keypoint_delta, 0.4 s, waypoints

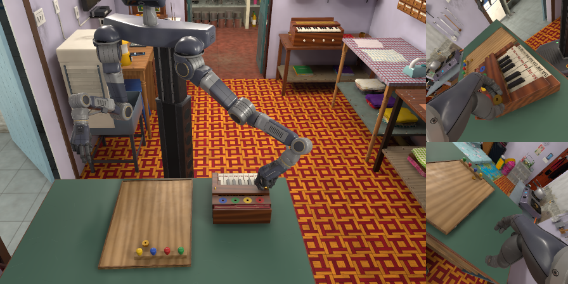R -545 892 1207, 0 100 0, 13 0 -99, 64, tips 15 7 125, 24 86 125, 6 86 125, -10 40 66, -22 39 59. L 219 953 1073, -1 100 1, 100 1 9, 18, tips 15 -30 124, 24 -63 125, 6 -64 125, -10 -43 56, -22 -42 51. Base. Camera 1890, 0 56 83, 100 0 0

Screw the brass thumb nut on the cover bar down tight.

R500500500499500505500500496t500500500i500500500m500500500r500500500l500500500 L501499500485500497514500505t498492498i499503499m501506498r500500500l500500500 B500500500
